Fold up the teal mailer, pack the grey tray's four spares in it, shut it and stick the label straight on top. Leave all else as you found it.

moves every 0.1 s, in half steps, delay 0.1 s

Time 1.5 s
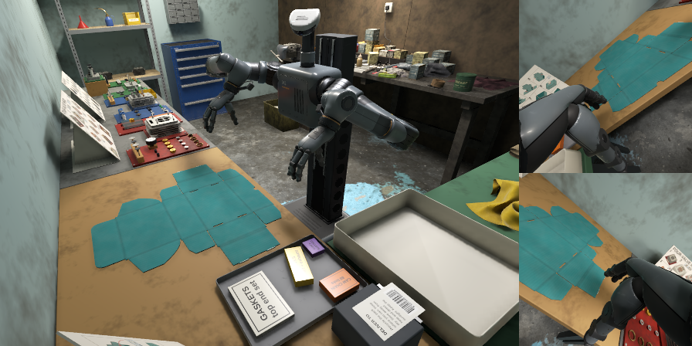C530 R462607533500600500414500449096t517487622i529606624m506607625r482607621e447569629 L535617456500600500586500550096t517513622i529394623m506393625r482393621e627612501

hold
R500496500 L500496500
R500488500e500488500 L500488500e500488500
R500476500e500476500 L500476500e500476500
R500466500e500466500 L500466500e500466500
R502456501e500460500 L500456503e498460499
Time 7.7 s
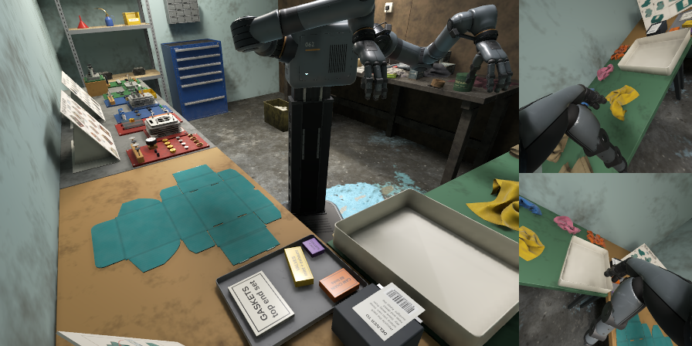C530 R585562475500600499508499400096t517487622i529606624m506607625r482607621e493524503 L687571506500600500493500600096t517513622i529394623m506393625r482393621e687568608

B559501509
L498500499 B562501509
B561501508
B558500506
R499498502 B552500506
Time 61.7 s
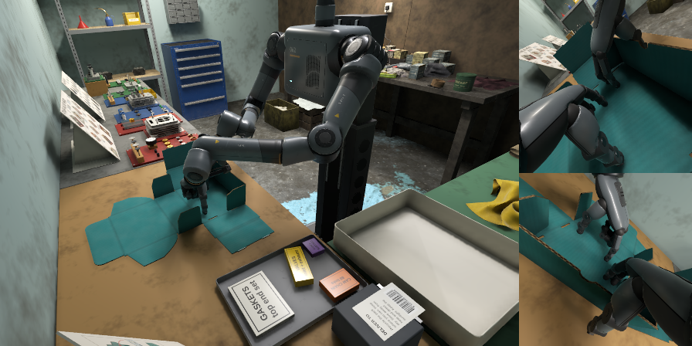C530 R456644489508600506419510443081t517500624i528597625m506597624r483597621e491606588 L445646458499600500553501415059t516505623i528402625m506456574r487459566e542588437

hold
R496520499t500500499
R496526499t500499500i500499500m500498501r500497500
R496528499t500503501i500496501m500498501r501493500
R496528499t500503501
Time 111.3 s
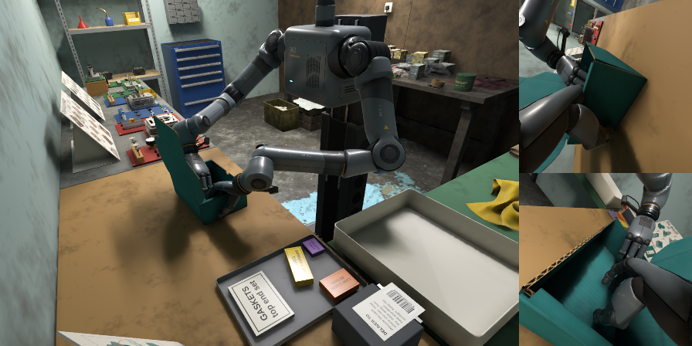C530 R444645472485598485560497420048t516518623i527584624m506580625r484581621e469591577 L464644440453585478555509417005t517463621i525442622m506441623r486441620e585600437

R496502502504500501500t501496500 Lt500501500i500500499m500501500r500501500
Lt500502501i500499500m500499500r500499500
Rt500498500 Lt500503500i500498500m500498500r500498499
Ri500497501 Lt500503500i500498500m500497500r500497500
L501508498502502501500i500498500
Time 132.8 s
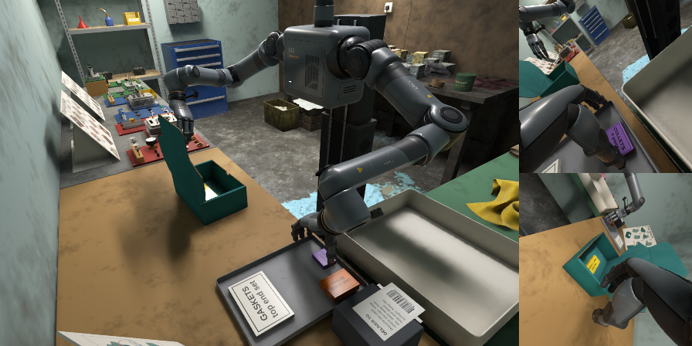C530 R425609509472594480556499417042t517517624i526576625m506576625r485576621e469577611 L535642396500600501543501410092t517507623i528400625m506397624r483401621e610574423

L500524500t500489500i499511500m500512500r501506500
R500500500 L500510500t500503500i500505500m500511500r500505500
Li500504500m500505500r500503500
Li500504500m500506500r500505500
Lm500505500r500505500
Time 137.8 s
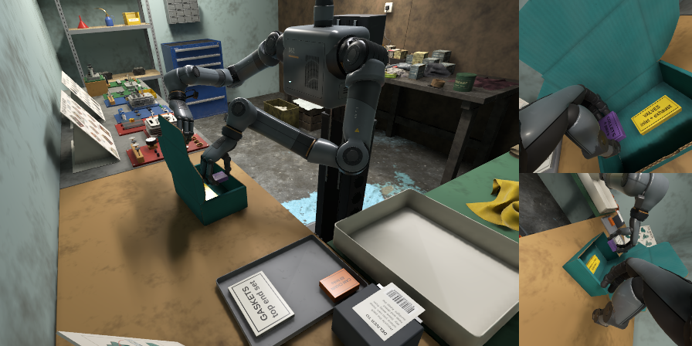C530 R425609509472594480555499417042t517517624i526576625m506576625r485576621e469577611 L464620455500600501582500558045t517490624i526429625m506428625r486435621e565602441

L490534494498504499500
L484566488t502487500i500506499m500506498
L489578491
L497574497500502500500
L502568501
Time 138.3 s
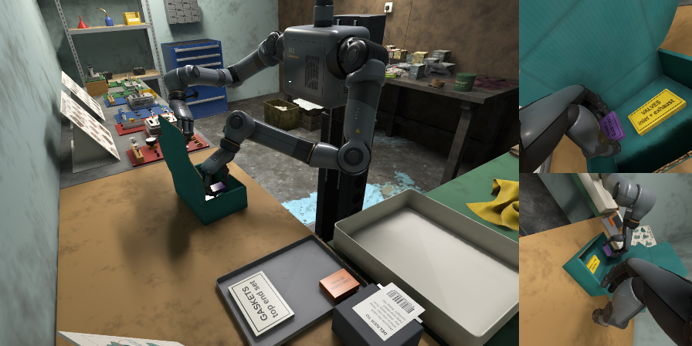C530 R425609509472594480556499417042t517517624i526576625m506576625r485576621e469577611 L461631454500600500583500556045t517490624i526429625m506429625r486435621e566603442

L502558501
L500544500
L501528498t500490499i500505499m500505498
L501514498t500497500i500502500m500502500
L500504500t500501500i500499500m500499500r500499500
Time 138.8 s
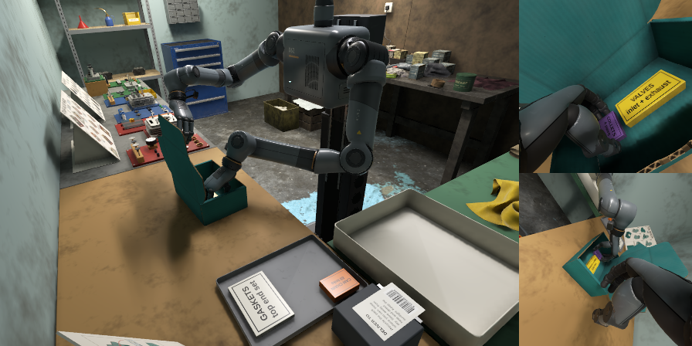C530 R425609509472594480556499417042t517517624i526576625m506576625r485576621e469577611 L461646454500600500583500556045t518490624i526429625m506429625r486435621e569605444

L502502501t500501500i500498500m500498500r500498500
Lt500501500i500497500m500498500r500497500
Lt500502500i500497500m500497500r500497500
Lt500505500i501492500m500493500r499493500
Lt500508500i502481500m500483500r499485500
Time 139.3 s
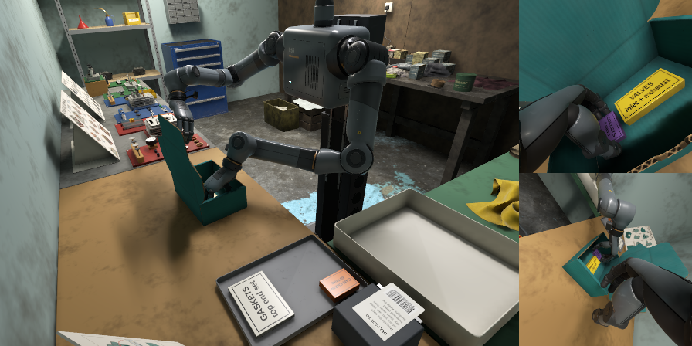C530 R425609509472594480556499417042t517517624i526576625m506576625r485576621e469577611 L461646454500600500583500556050t517493624i526427624m506426625r486433621e569605444

Lt500505499i502479499m500481499r499486501
Lt500501500i502482499m500484499r499487500
Lt500497500i500496500m500490499r499491500
Lt500496500i500504501
L500498500i499507501m500498500
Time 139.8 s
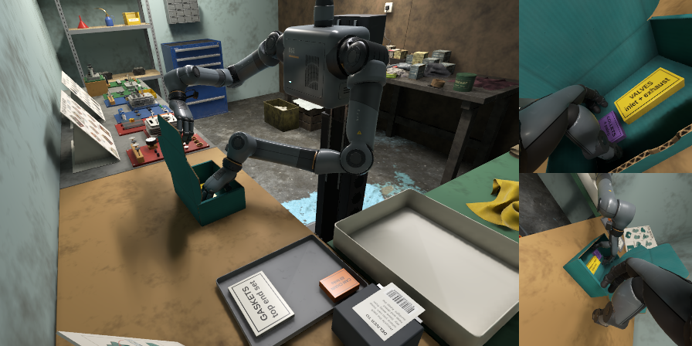C530 R425609509472594480556499417042t517517624i526576625m506576625r485576621e469577611 L461646454500600500583500556076t517498624i528406624m506405624r484413621e569605444

Li500503500m500501501
Lt500493500i500504500m500506501
Lt500488500i500506500m500508501
Li500507500m500508500
Lt499505500i500499500m500503500
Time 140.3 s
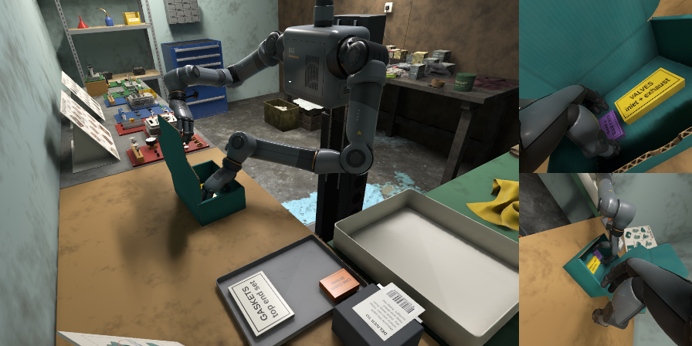C530 R425609509472594480556499417042t517517624i526576625m506576625r485576621e469577611 L461646454500600500583500556059t517488624i527414625m506410625r484412621e569605444

Lt499510500
Lt499512499
L500492500t500504500
L500454500e493492486
L500414497t501499500e487486481
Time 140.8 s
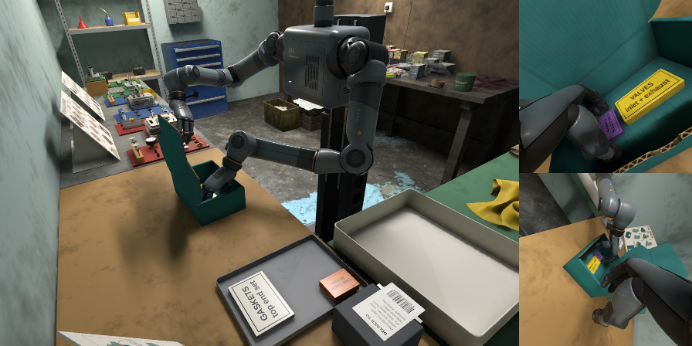C530 R425609509472594480556499417042t517517624i526576625m506576625r485576621e469577611 L461645454500600500583500556068t516497623i527412625m506412624r484412621e569605444

L506398490e487484481
L516406479t500503500i500496500m500496500r500496500e496484478
L532436454500500500500
L550468430499500502500t500502500i500498500m500498500r500497500
L560490419499502502500t500505500i500495500m500495500r500495500
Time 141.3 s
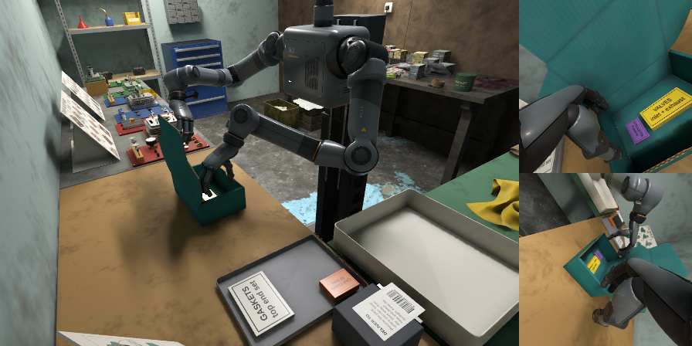C530 R425609509472594480555499417042t517517624i526576625m506576625r485576621e469577611 L466622446500600500583500556073t517498624i528409625m506408624r483408621e569601438

L562498416499502502500t500503500i500497500m500497500r500497500
L558500415499502502500t500507500i501492500m500492500r499493499
L553502414499502502500t500502500i500497500m500497500r500497499e574472479
L546504410499502502500t500507499i501493500m500493500r499493500e564468481
L539506407497502503500t500503500i500498500m500497500r500497500e551470484
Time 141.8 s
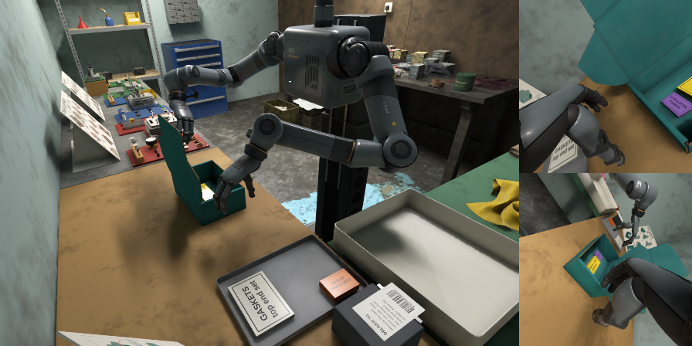C530 R425609509472594480556499417042t517517624i526576625m506576625r485576621e469577611 L482622423498600499584502554086t516504624i528402625m506402625r483402621e590595432

L527508402t500508499i501494499m500492500r499492500
L518510399499502502500t500502500i500499500m500498500r500498500
L507512400497502503500t501506498i501492497m500493499r499493499
L500514399t501501500i500498500m500499500r500499500
L498514398497502503500t500506497i501494497m500494498r499494498
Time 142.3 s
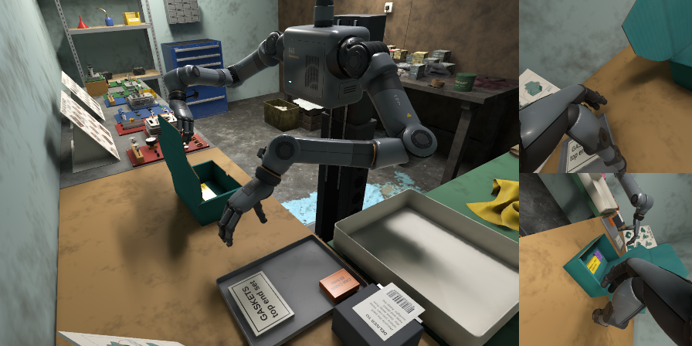C530 R425609509472594480556499417042t517517624i526576625m506576625r485576621e469577611 L487625396496600497585505552096t517512622i529395624m506394624r482394621e599588427

L497514400t500502499i500499500m500499500r500499500
L497514400497502503500t500506497i501493496m500493497r499494497
L499514401t500501500i500499500m500501501r500501501
L499518404497502503500t500503498i501495497m500496498r500496498
L498524414t500508496i501492494m500492494r499492495
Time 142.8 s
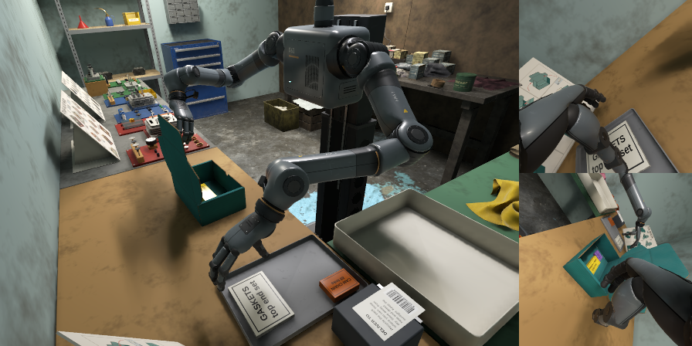C530 R425609509472594480555499417042t517517624i526576625m506576625r485576621e469577611 L486628371494600496586507550096t517517620i529390622m506389623r482389619e592583422

L499542441t500512494i501488493m500488492r499493495
L498554472499500502500i501489493r499493495
L499540492t500506497i501494495m500495497r499494496
Li500499498
hold
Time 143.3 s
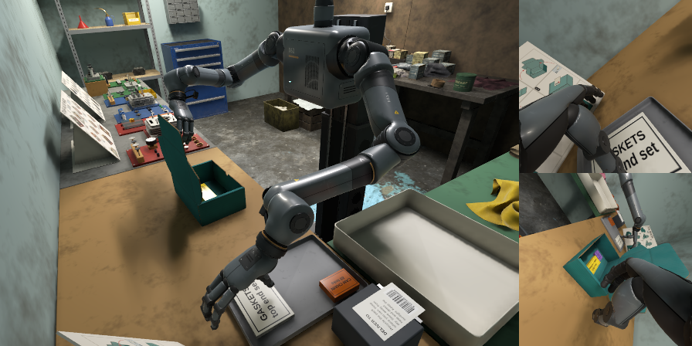C530 R425609509472594480555499417042t517517624i526576625m506576625r485576621e469577611 L485638356492600496586509550096t517529614i531379614m506378615r481379613e584584421

hold
hold
hold
L498508499
L498524496
L495536493
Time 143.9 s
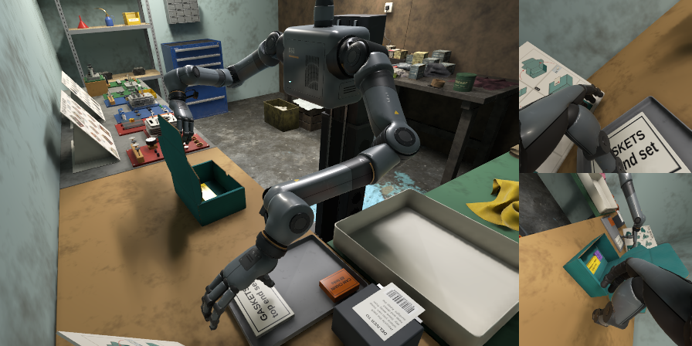C530 R425609509472594480556499417042t517517624i526576625m506576625r485576621e469577611 L485639356492600495586509550096t517529614i531379614m506378615r480378612e584584421

L495540490
L495536493
L500528497
hold
L501522498t500498501
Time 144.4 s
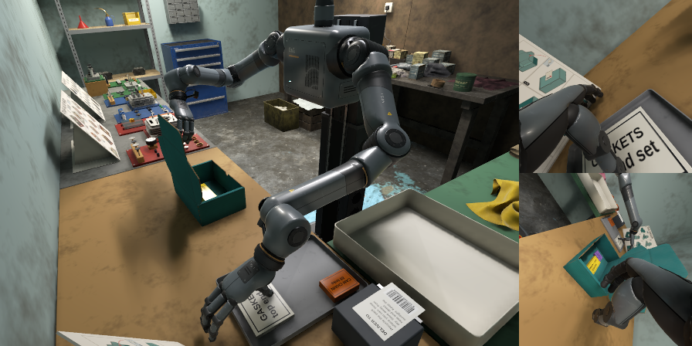C530 R426609510472594480556499417042t517517624i526576625m506576625r485576621e469577611 L484645355493600495586508550096t517531613i531379614m506377615r480378612e578585421

L507518501
L516516506t500497502
L526516512
L529516515t500497502
L525516511t501497502
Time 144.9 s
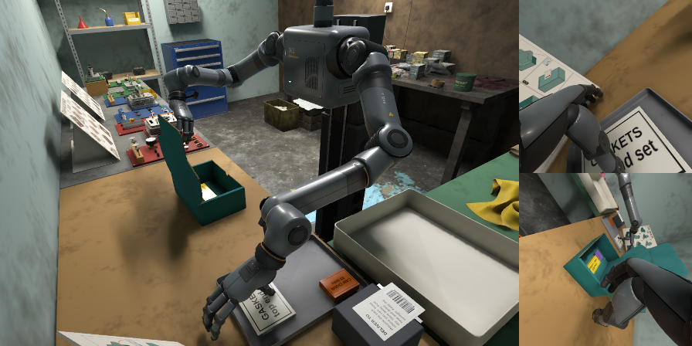C530 R425609509472594480555499417042t517517624i526576625m506576625r485576621e469577611 L485645356494600496586507550096t516531613i531379614m506377615r480378612e581585422

hold
L509518502t502497502
hold
hold
L510510504i500501500m500501500r500503502
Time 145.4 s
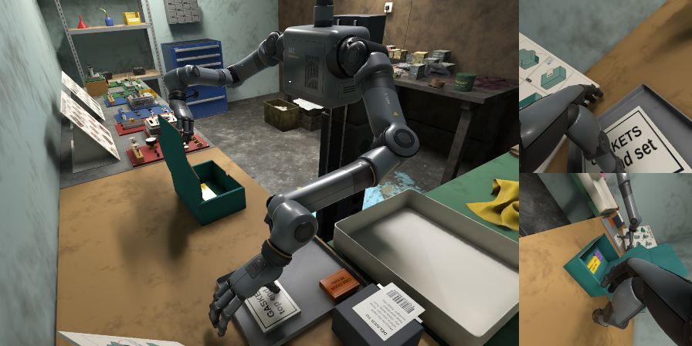C530 R425609510472594480555499417042t517517624i526576625m506576625r485576621e469577611 L488645357494600496586507550096t516529614i531379614m506377615r480378612e584586422

L517502504502502504500t501496502i500503501m500502500r501506504
L523500507503500503500t500493503i500504502m500503501
L526500509503500503500t500495503
L528498511504500501500t500494503i500503502m500502501r500502501
L528496511506500500500t500499501i500501501m500500501
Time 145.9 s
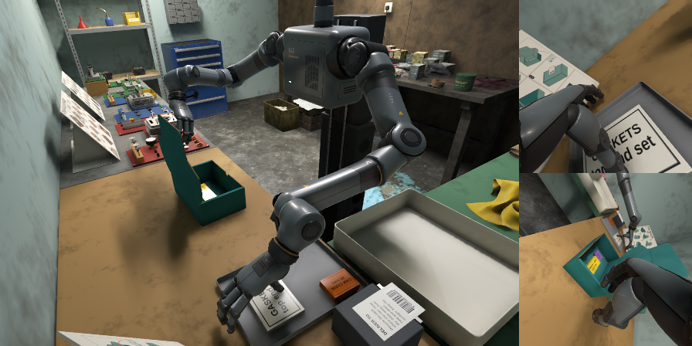C530 R425609509472594480556499417042t517517624i526576625m506576625r485576621e469577611 L493644359493600498587507550096t517523617i530383615m506380616r481383615e589585422

L528496511506500500500t500493502i499509505m500509505r500503502
L525496508t500488502i499509505m500509505r501506504
L515494505503500500500t500488503i499509505
Lt500501500i500496499m500498500r500502501
Lt500505499i500499500m500501502r500501501
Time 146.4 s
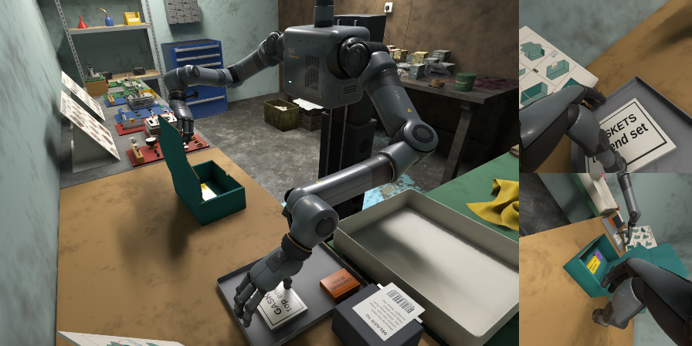C530 R425609509472594480556499417042t517517624i526576625m506576625r485576621e469577611 L499643361494600502587504550096t517511621i529392621m506389621r482389619e595583422

Lt500506498i500497499m500499500r500501500
Lt500497500i500504501m500503501
Lt500501500i500502501m500502501
L502504504t500499501i500499500m500500501r500501501
L503510505t500501501i500500501m500502502
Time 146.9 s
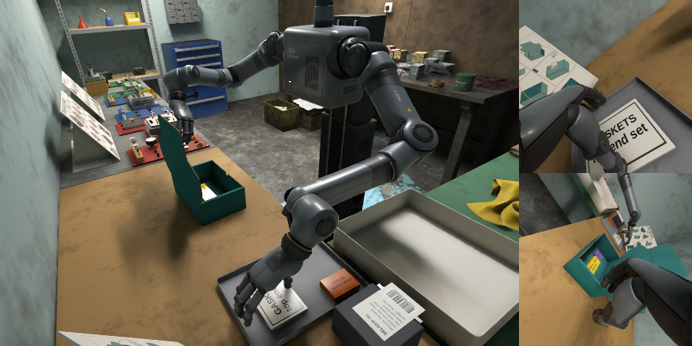C530 R425609509472594480556499417042t517517624i526576625m506576625r485576621e469577611 L499643361494600503587504550096t517513621i529392621m506389622r482390619e595583422

L505514504t500499500i500498499m500499500
L503514503t500493502i500503501m500503501
Lt500499500i500502501m500501500
Li500503502m500502501
L503508500t501497502m500504502r501506501
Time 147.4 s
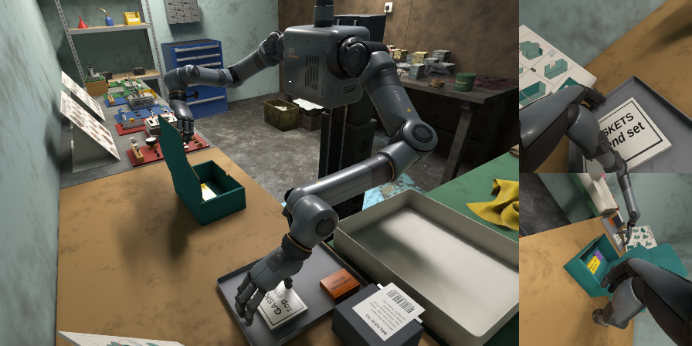C530 R425609510472594480555499417042t517517624i526576625m506576625r485576621e469577611 L499644362495600503587503550096t516514621i529392622m506391623r482391620e595584423

Li500504502m500504501
Lm500504501
L503508500t500496502i500503502m500503500
L503508500i500503501
Lt500499501i500498500m500499500
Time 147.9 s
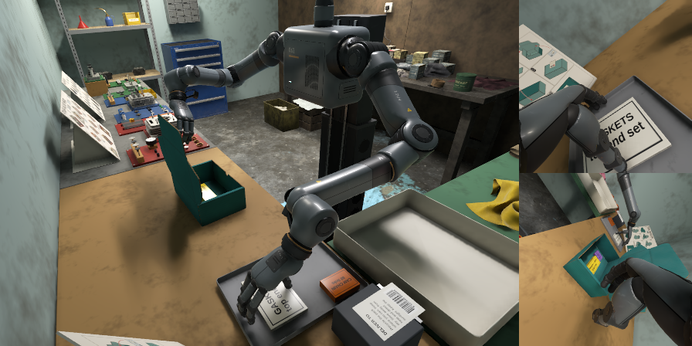C530 R425609509472594480555499417042t517517624i526576625m506576625r485576621e469577611 L499644362495600503587503550096t516513622i529395624m506396625r482397621e595583423

L503506500t500494502i500502501m500502500
Lt500496501i500501500m500501500
Lt500493502i499506501m500505500r500504500
Lt500494501i499505500m500505500
Lt500490501i500504500m500505500r500504500
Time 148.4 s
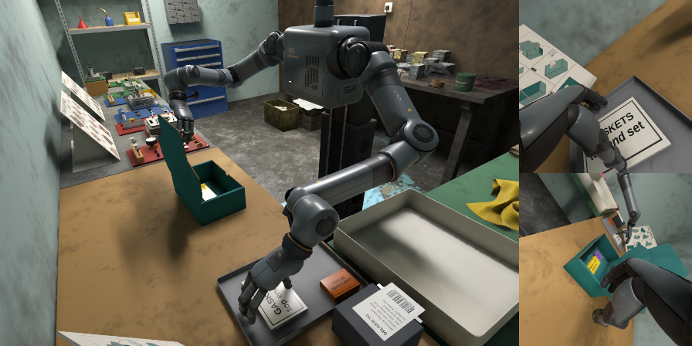C530 R425609509472594480556499417042t517517624i526576625m506576625r485576621e469577611 L500644362495600503587503550096t517511622i528399625m506398625r482398621e596583423

Li500503500m500505500r500504500
L498506499t500491502i500501500m500501500r500504500
Lt500487502i500505500m500503500
Lt501482503i499508501m500504500
L500506500t501480502
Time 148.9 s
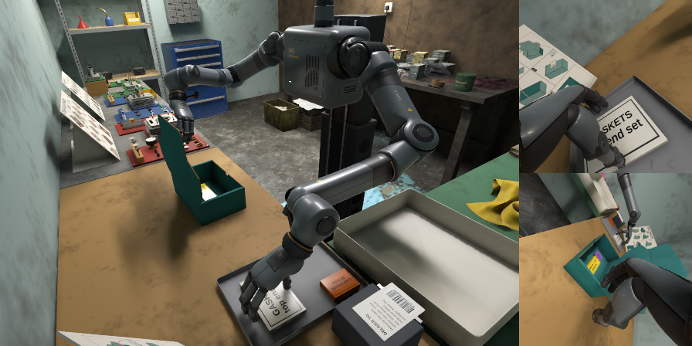C530 R425609509472594480556499417042t517517624i526576625m506576625r485576621e469577611 L500644362495600503587503550086t516507623i528405625m506404625r483404621e596583423

Lt501482502m500503500
Lt501501499i501494499m500498500
hold
Lt501505499
hold
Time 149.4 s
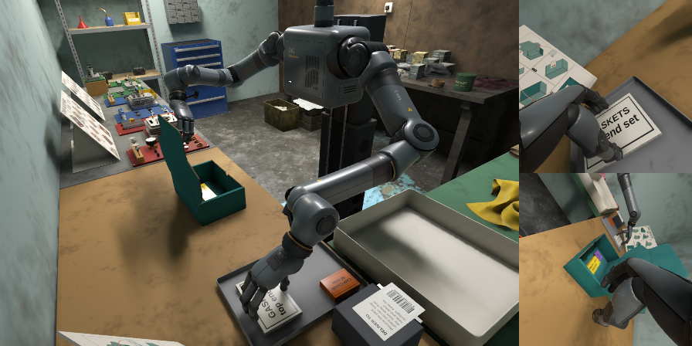C530 R425609509472594480556499417042t517517624i526576625m506576625r485576621e469577611 L499644362495600503587503550076t516499624i528407625m506406625r483405621e596583423

L503502500
L503494500t501502500
L500476503
L496448507500500503500t501501500
L491438529t500499500
